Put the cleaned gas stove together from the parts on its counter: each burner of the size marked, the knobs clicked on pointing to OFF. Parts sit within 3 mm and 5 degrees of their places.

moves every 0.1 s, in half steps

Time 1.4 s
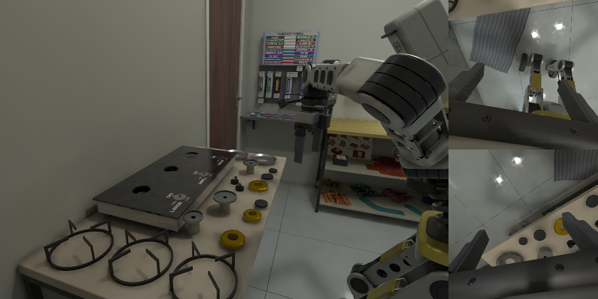C518 R600553495500600500435500424110e664510526 L559558414501600500566499576110e562506342

hold
R500494500 L500494500
R500482500e500482500 L500482500e500482500
R500468500e500466500 L500468500e500466500
R500468500e500464500 L500468500e500464500
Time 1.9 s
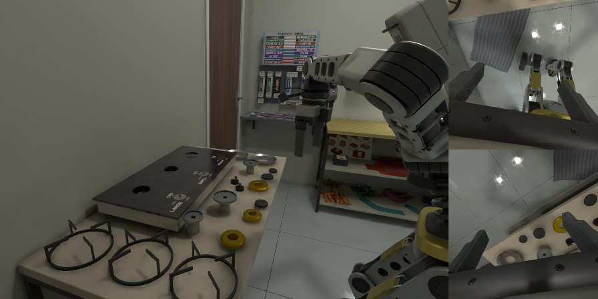C518 R600548495500600500435500424110e664506526 L559553414501600501565499576110e563502342

R500480500e500478500 L500480500e500478500
hold
hold
hold
hold
hold
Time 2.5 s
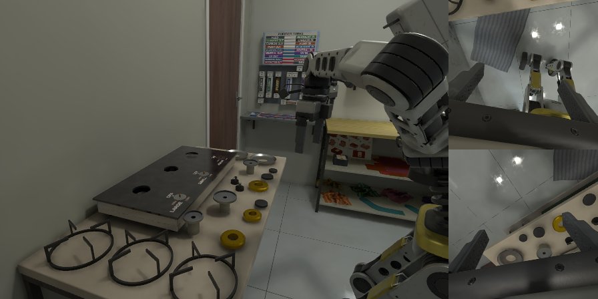C518 R600547495500600500435500424110e664504526 L559551414501600500566499576110e562499342

B506500504
B518500512
B533501520
B545501527
L496502500 B553501533
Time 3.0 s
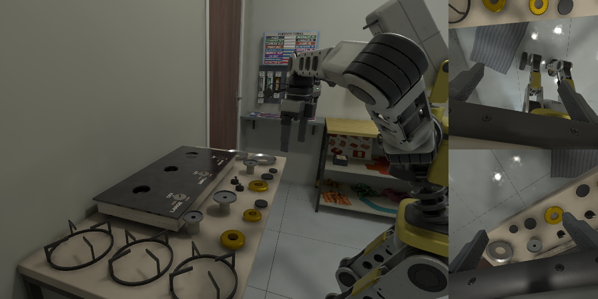C518 R585547499500600500439500421110e648504534 L549551417500600501561499579110e557499345

B557502537
R499500498 B559502538
B557502536
B552502533
B543501528
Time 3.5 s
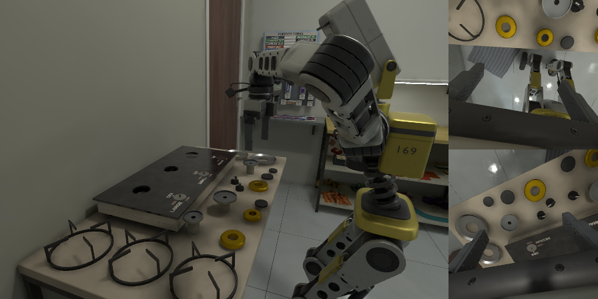C518 R545547507500600500452500412110e605503550 L522551420501600501549499587110e542499350

B532501521
B519501512
R503498501 B507500506
L504498500 B501500510
B503500524
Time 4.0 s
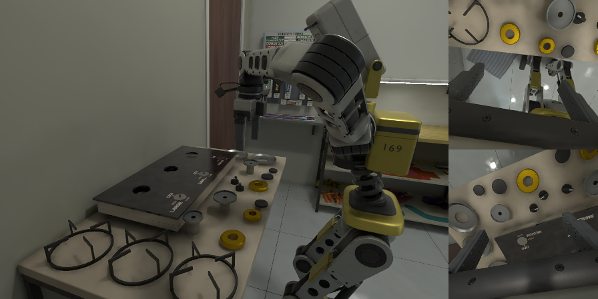C518 R536547507500600500456500410110e591504553 L517551419500600500544499590110e538499350

R499500498 B507500540
R496502498 L496502498 B510500553
B511501562
B512501567
R499500498 B512500568
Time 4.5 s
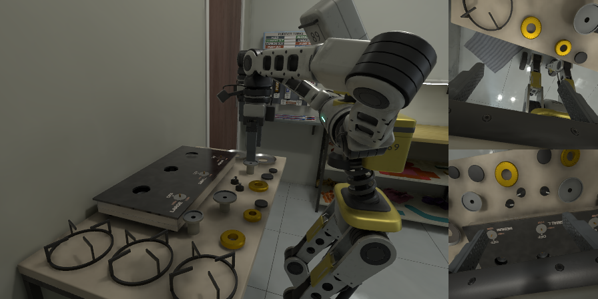C518 R518547489500600500478500403110e564504548 L520551399500600501523499597110e554499338

B512500566
B511501560
B509501551
B507500538
B504500523
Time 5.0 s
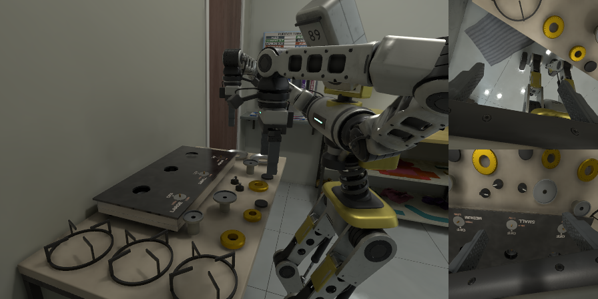C518 R506547471500600500497500400110e538504536 L525551383500600501503499600110e573499330

R502500503 B501500509
L499500503
R501498502
hold
hold
hold
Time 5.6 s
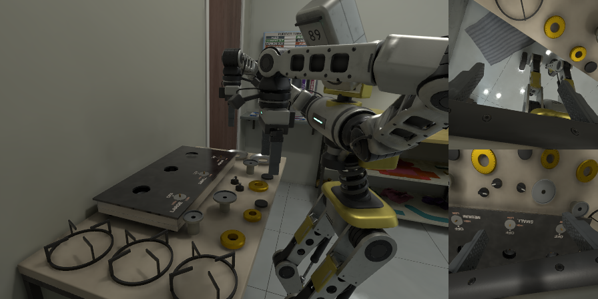C518 R506547471500600500498500400110e536504536 L526551383500600501503499600110e574499330

hold
R502488506500502500460
R502474518499506498460
R506466546500516496460
R511464574500524493460
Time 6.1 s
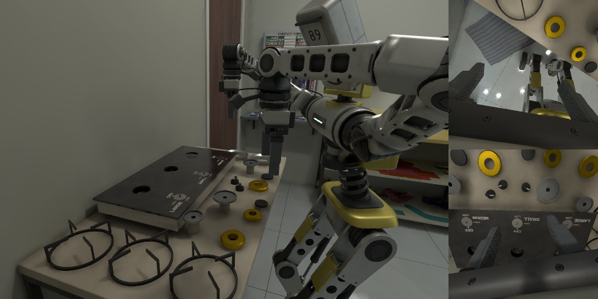C518 R507541478502600500489500401055e539503539 L526551383500600501503499600110e574499330

R513466591500530493460
R513474599498534494481e550504561
R514482600497534492500e561498559
R513488603499532491500e559504553
R513494603497532492500e557512549
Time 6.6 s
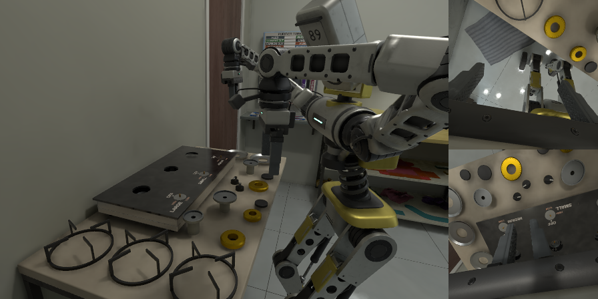C518 R511535506509600496459500409021e553504555 L526551383500600501503499600110e574499330

R513498603497534492500e555516546
R513502603497534492500e550522542
R512508601496534493500e550524537
R512514601496534493500e549524533
R513516599496532493500e543526527
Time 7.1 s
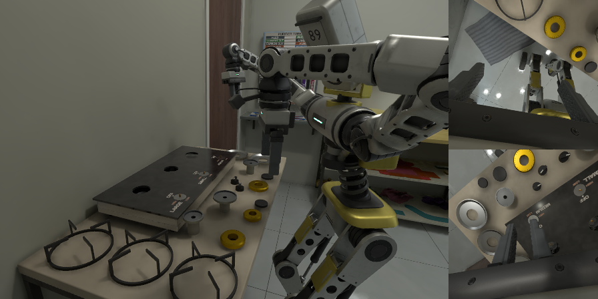C518 R514537534513598487431499427021e568510566 L526551383500600501503499600110e574499330

R513522599496532493500e541526524
R510528598494534494500e539522520
R510534595495534496500e533526519
R509540593495534496500e530528517
R509546589495534496500
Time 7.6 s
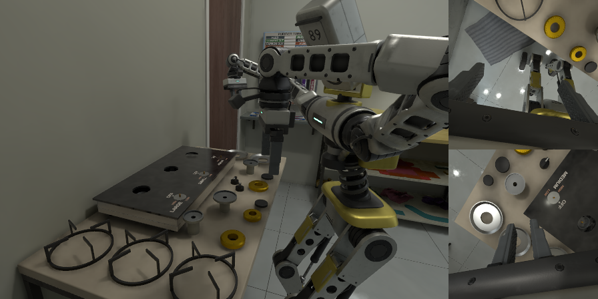C518 R517546561512597477411500454021e578518572 L526551383500600501503499600110e574499330

R508552587493532497500
R507560583493532497500
R507566578493534497500
R505572572493534497500
R504576566494532499500
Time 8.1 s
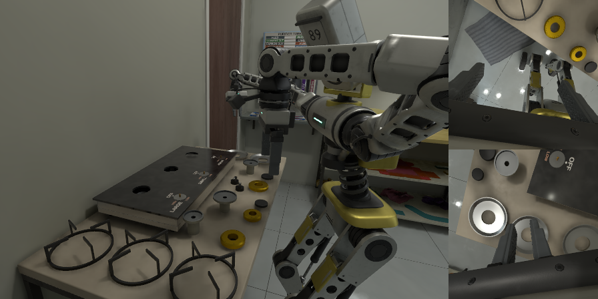C518 R519564583506594467401500484021e581527575 L526551383500600501503499600110e574499330

R503582557493532500500e508534505
R504588552493534500500e503534505
R503594546493534500500e502528503
R500594538494534502500
R498598530494534502500
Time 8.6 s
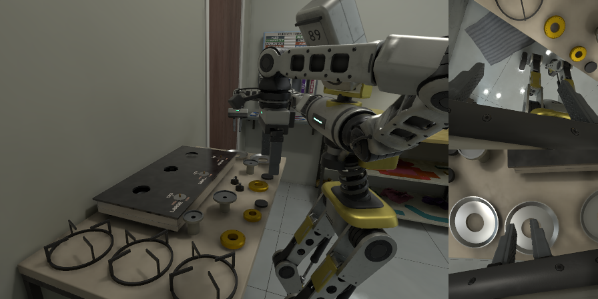C518 R520590596493591460401500516021e582535576 L526551383500600501503499600110e574499330

R498600523492534503500
R497600518492534503500
R497598514493532504500
R497586507495522503500
R499566503498512501500
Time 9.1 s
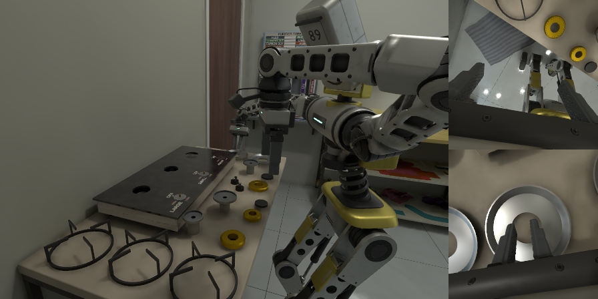C518 R519616599481588457409500542021e577540575 L526551383500600501503499600110e574499330

R498536501500506500500
hold
hold
hold
R502512499
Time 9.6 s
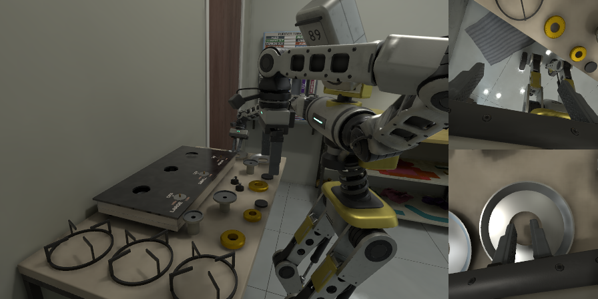C518 R519619599480588458410500544021e575542574 L526551383500600501503499600110e574499330

R501524497
R499526498
R498522501501500502500
R500516500
R502508499500500500526
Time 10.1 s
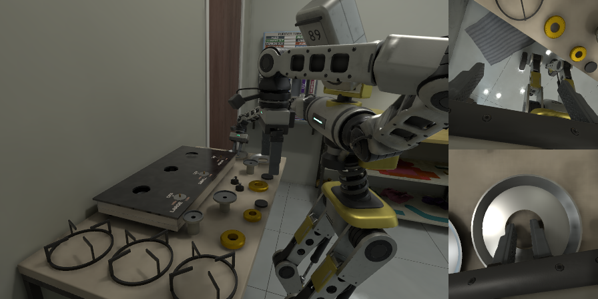C518 R519625599479588458410500543021e573544574 L526551383500600501503499600110e574499330

R500504500
hold
hold
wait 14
R499478498
R498452497
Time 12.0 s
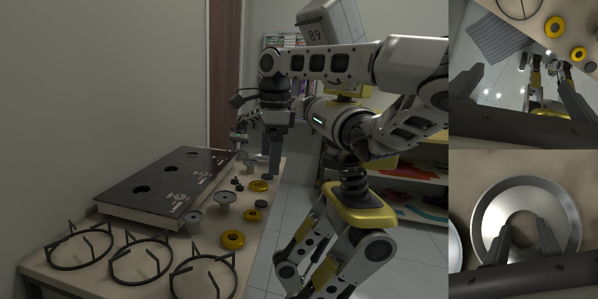C518 R519625599480588458410500543038e574544574 L526551383500600501503499600110e574499330

R489426486
R476412470
R463416452
R451428441
R442442430
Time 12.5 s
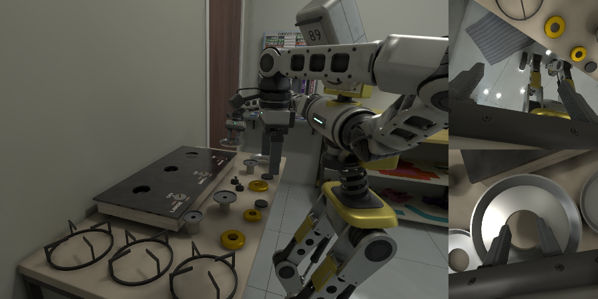C518 R511602589479589458410500543038e583538576 L526551383500600501503499600110e574499330

R438454424
R435464420
R434470418
R432476418
R432482418
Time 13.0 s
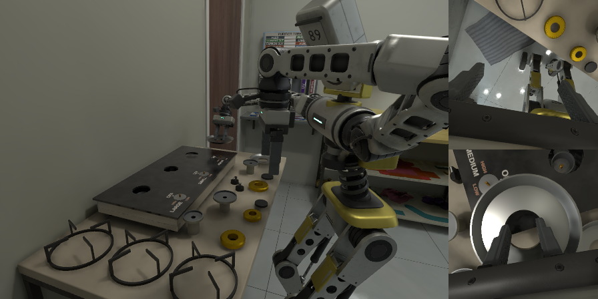C518 R495593569480589458410500543038e574535574 L526551383500600501503499600110e574499330

R433486417
R433490417
R432494418
R432496418
R432500418e432490460
